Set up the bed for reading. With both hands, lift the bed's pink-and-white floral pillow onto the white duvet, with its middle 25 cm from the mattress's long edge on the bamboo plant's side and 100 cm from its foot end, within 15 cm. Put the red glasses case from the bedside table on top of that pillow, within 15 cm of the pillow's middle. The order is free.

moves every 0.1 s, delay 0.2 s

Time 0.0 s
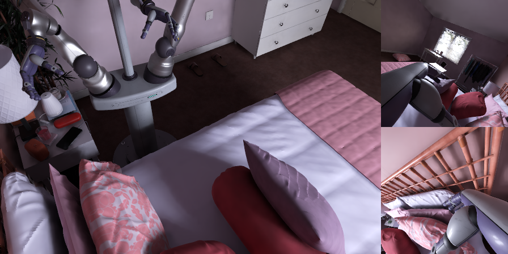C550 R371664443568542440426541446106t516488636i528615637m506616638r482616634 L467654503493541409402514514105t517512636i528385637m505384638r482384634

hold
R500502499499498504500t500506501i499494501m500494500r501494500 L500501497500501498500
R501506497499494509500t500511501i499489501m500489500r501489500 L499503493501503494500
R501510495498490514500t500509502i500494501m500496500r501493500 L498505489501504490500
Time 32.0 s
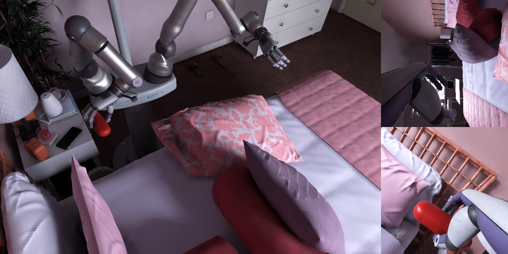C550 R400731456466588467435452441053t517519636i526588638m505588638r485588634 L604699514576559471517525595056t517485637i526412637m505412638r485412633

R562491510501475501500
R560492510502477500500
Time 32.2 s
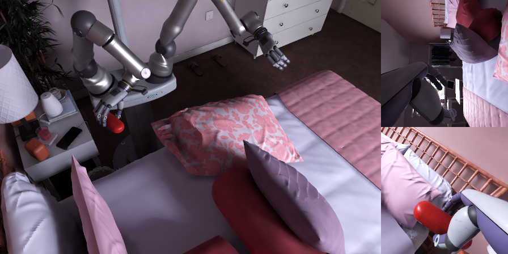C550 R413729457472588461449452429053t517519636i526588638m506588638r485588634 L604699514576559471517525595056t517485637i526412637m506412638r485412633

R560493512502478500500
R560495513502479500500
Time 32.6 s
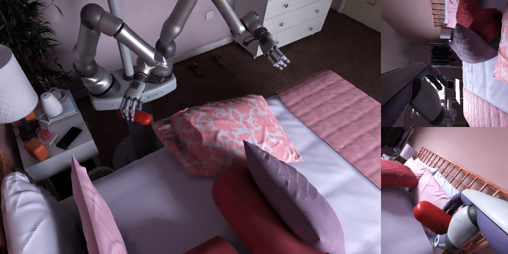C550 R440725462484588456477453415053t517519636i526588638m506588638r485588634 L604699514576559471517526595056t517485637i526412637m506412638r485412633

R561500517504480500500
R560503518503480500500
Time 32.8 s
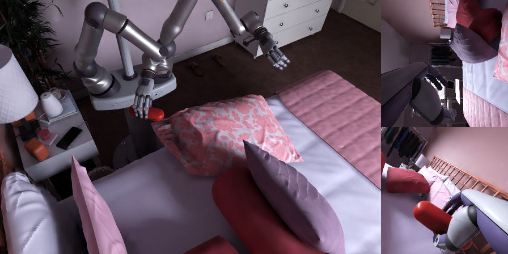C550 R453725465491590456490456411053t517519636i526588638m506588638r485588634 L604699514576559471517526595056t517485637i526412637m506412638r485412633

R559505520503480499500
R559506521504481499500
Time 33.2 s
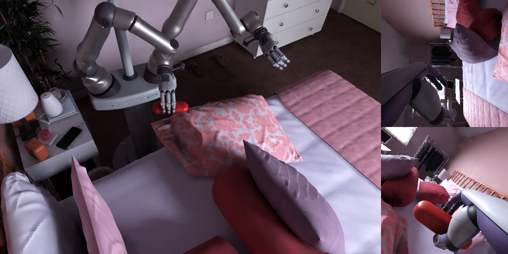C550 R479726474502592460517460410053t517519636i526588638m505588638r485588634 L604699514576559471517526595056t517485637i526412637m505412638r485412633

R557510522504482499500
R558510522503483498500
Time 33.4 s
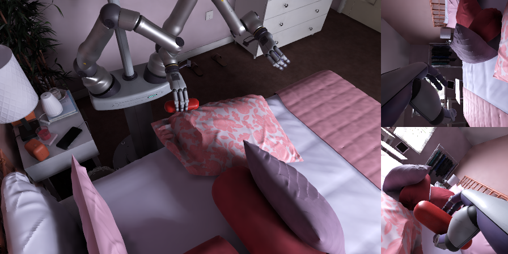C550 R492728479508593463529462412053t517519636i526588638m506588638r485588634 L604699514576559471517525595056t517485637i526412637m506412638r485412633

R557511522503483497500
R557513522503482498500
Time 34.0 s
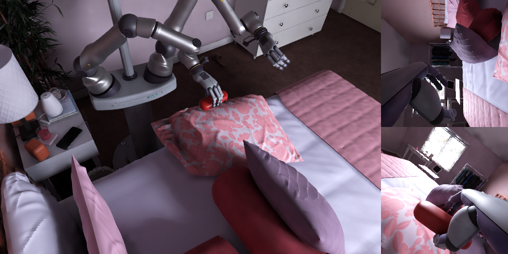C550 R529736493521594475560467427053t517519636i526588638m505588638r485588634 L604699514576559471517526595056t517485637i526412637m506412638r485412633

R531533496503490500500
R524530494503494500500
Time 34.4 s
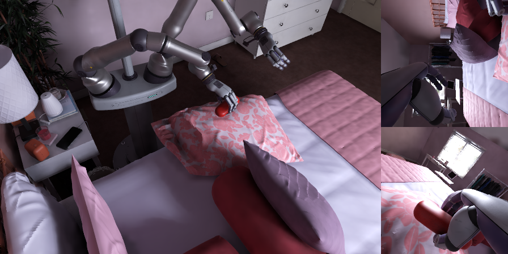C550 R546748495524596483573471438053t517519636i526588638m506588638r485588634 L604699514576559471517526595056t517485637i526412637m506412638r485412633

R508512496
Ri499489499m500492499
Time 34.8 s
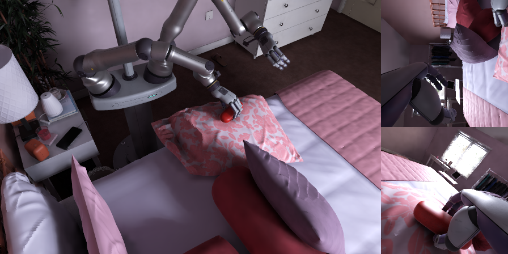C550 R551755494524596485575472440053t517518636i526588638m506588638r485588634 L604699514576559471517526595056t517485637i526412637m506412638r485412633

hold
Rt500509500i500495500m500498500r500502500
Rt500493501i501507500m500509500r499509500
Rt499482500i501515500m500513500r499513500
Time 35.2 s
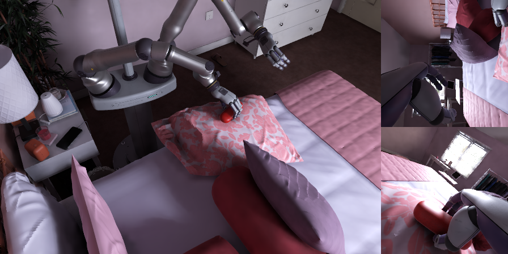C550 R550756494524596485575472440053t517518636i526588638m505588638r485588634 L604699514576559471517526595056t517485637i526412637m505412638r485412633

Rt500480500i501516500m500514500r499514500
Rt500481499i501510500m500510500
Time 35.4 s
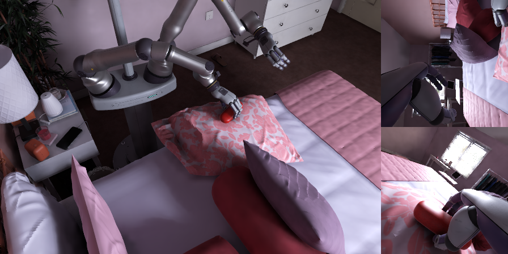C550 R550756494524596485575472440056t517517637i526590638m506590638r485591634 L604699514576559471517526595056t517485637i526412637m505412638r485412633

R500502500t500484499m500505500
Rt499487498
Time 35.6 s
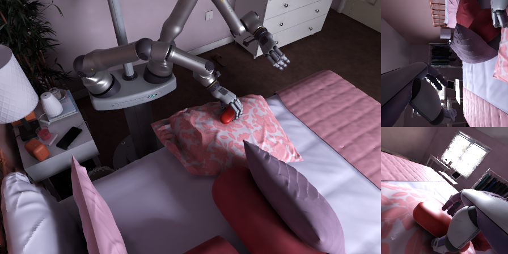C550 R551755493524596485575472440077t517507637i527601638m506600638r484600634 L604699514576559471517526595056t517485637i526412637m506412638r485412633

Rt499489498
hold
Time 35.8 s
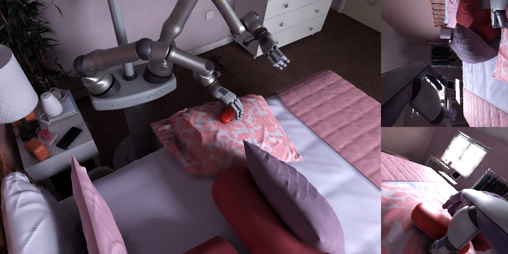C550 R551755493524596485575472440088t517500637i527604638m506605638r483604634 L604699514576559471517526595056t517485637i526412637m505412638r485412633

hold
Rt499494498
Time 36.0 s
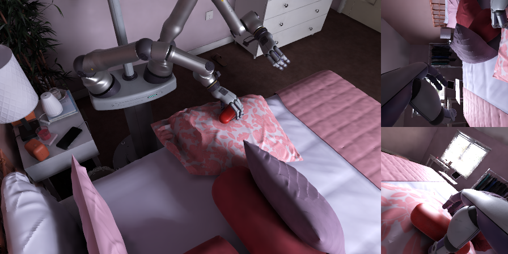C550 R551755493524596485575472440091t517497637i527604638m506605638r483604634 L604699514576559471517526595056t517485637i526412637m505412638r485412633

R499500501
R498493501499500498500t499496499
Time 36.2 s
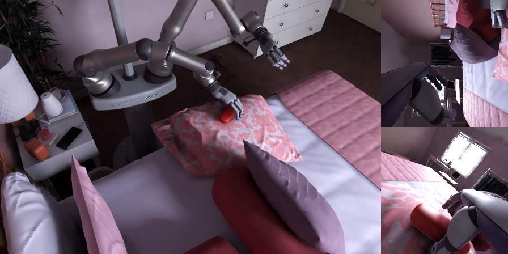C550 R551755493524596485575472440092t517496637i527604638m505605638r483604634 L604699514576559471517526595056t517485637i526412637m505412638r485412633

R497484501498500495500
R496478502498499494500t499498500
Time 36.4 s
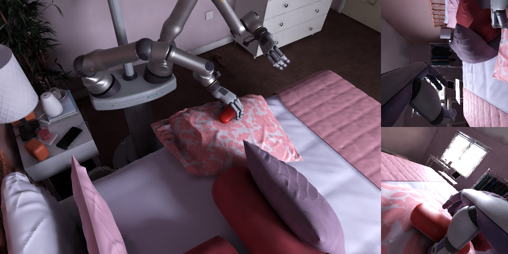C550 R551755493524596485575472440093t517496636i527604638m505605638r483604634 L604699514576559471517526595056t517485637i526412637m505412638r485412633

R495473501498499493500t500502501
R490472502498500493500t501505501
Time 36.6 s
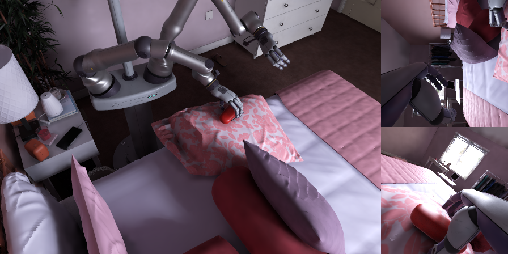C550 R550752494527595484574469441095t516493636i527604638m505605638r483604634 L604699514576559471517526595056t517485637i526412637m505412638r485412633

R484471504499500493500t501506501
R477471506499500494500
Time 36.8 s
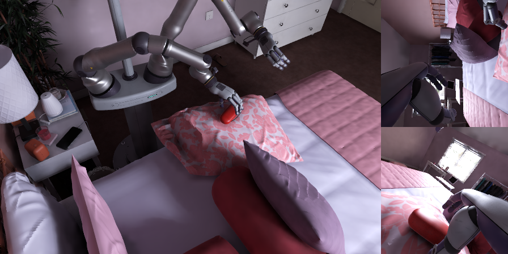C550 R549746494532593483573464442095t516493636i527604638m505605638r483604634 L604699514576559471517526595056t517485637i526412637m505412638r485412633

R472472507499500495500
R469473508498501495500
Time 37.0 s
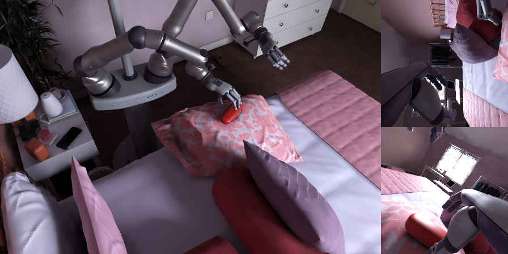C550 R546740494537591482571459442092t516497637i527604638m506605638r483604634 L604699514576559471517526595056t517485637i526412637m506412638r485412633

R468474507498502494500
R469476508498501494500
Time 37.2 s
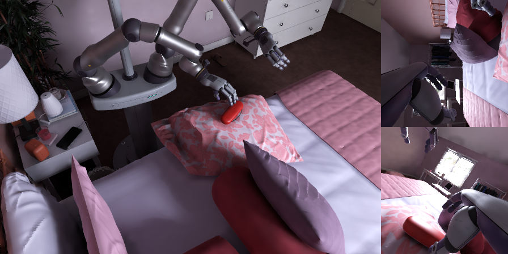C550 R540734496541589482569456443090t517498637i527604638m505605638r483604634 L604699514576559471517526595056t517485637i526412637m505412638r485412633

R471479506499501494500
R475481505499501494500
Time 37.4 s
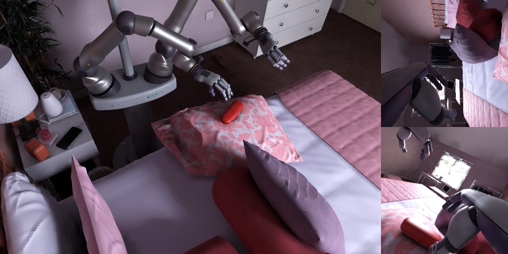C550 R534728498546587480566452443090t517498637i527604638m505605638r483604634 L604699514576559471517526595056t517485637i526412637m506412638r485412633

R479484505498500494500
R482487504499500495500
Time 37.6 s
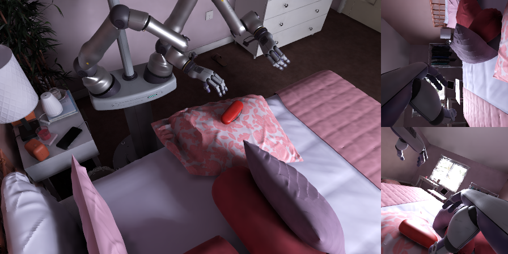C550 R527723499550584479564448443090t517498637i527604638m505605638r483604634 L604699514576559471517526595056t517485637i526412637m505412638r485412633

R485489503499500496500
R491493502
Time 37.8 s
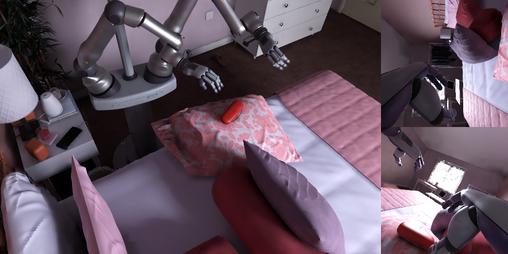C550 R523719500554581478561444444090t517498637i527604638m506605638r483604634 L604699514576559471517526595056t517485637i526412637m506412638r485412633

R497499501500500499500
hold
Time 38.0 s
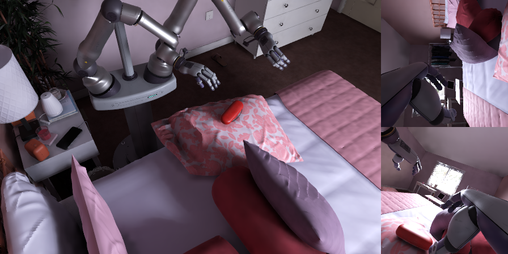C550 R519716501557579478559442444090t517498637i527604638m506605638r483604634 L604699514576559471517526595056t517485637i526412637m506412638r485412633

hold
hold
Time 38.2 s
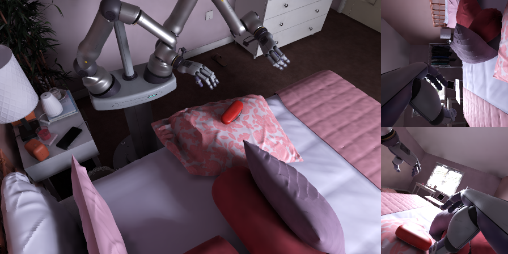C550 R519716501557579478559442444090t517498637i527604638m505605638r483604634 L604699514576559471517526595056t517485637i526412637m506412638r485412633

hold
hold
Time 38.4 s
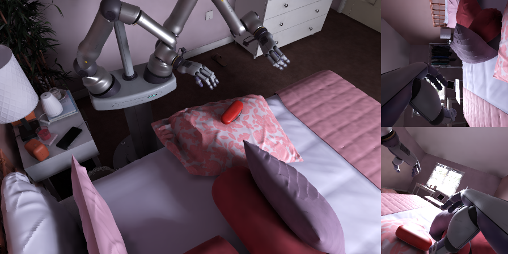C550 R519716501557579478559441444090t517498637i527604638m506605638r483604634 L604699514576559471517526595056t517485637i526412637m506412638r485412633

hold
hold
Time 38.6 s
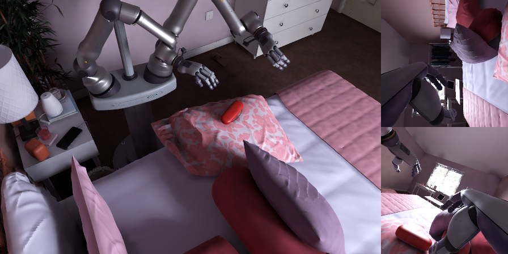C550 R519716501557579478559441444090t517498637i527604638m505605638r483604634 L604699514576559471517526595056t517485637i526412637m505412638r485412633

hold
hold
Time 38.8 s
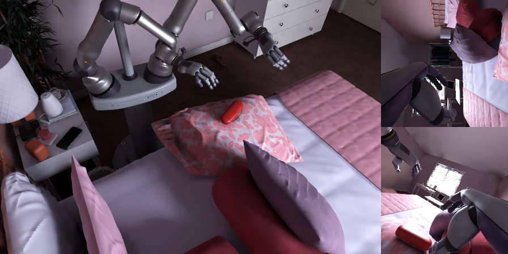C550 R519716501557579478559442444090t517498637i527604638m506605638r483604634 L604699514576559471517526595056t517485637i526412637m506412638r485412633

hold
hold
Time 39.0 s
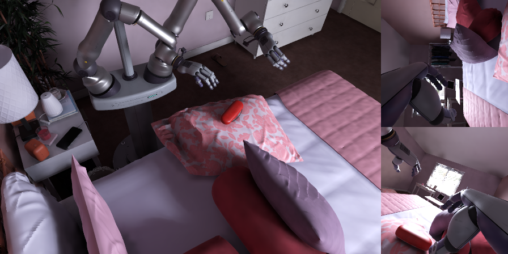C550 R519716501557579478559442444090t517498637i527604638m505605638r483604634 L604699514576559471517526595056t517485637i526412637m506412638r485412633

done
